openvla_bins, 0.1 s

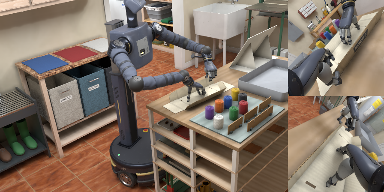R 335 5 2048, 12 88 45, 76 -38 53, 96, tips 13 -17 121, 22 104 125, 3 111 123, -13 108 121, -28 104 102. L 452 -104 2169, 6 95 29, -12 -29 95, 25, tips 15 -19 106, 16 -75 108, 6 -43 74, -10 -40 67, -22 -39 60. Base. Camera 973, -9 -89 -45

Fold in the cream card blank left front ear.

128 128 128 128 128 128 252 128 127 128 128 128 128 128 128 128 128 128 128 128 128 128 134 127 129 128 132 126 66 128 128 128 128 128 128 128 128 128 128 128 128 128 128 128 128 128 128
